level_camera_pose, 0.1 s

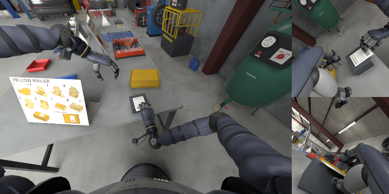R -29 534 363, -26 47 85, -14 -88 45, 26, tips 15 27 125, 21 67 125, 4 67 125, -12 68 121, -28 70 109. L -195 316 411, 0 100 0, -97 0 -24, 54, tips 15 -12 125, 21 -81 125, 4 -81 125, -13 -82 122, -27 -84 109. Base. Head 0 49. Camera 1410, 0 76 66, 100 0 0
R493633341474547585486412545026t500500500i500500500m500500500r500500500l500500500 L451579353500600500403500476054t500500500i500500500m500500500r500500500l500500500 B500500500 E500500

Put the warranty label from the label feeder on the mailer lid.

R493633341474547585486412545024t500502500i500499500m500498500r500498500l500497500 L451579353500600500403500476053 E501500
